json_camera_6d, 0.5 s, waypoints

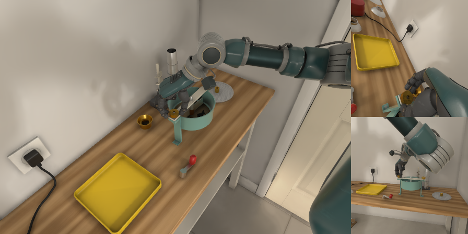R -6 -15 701, 4 70 71, -100 6 0, 30, tips 15 24 124, 24 70 126, 7 69 125, -10 41 62, -22 40 55. Base. Camera 640, -4 -70 -71
{"arm": {"position": [-0.006, -0.015, 0.701], "rotation": [0.042, 0.713, -0.700, -0.998, 0.058, 0.000], "gripper": 0.030, "thumb": [0.015, 0.024, 0.124], "index": [0.024, 0.070, 0.126], "middle": [0.007, 0.069, 0.125], "ring": [-0.010, 0.041, 0.062], "little": [-0.022, 0.040, 0.055]}, "base": [0.000, 0.000, 0.000]}

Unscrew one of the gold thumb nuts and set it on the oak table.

{"arm": {"position": [-0.005, -0.015, 0.700], "rotation": [-0.880, 0.368, -0.299, -0.472, -0.623, 0.623], "gripper": 0.020, "thumb": [0.015, 0.028, 0.124], "index": [0.023, 0.064, 0.125], "middle": [0.007, 0.065, 0.125], "ring": [-0.010, 0.040, 0.065], "little": [-0.022, 0.040, 0.060]}, "base": [0.000, 0.000, 0.000]}
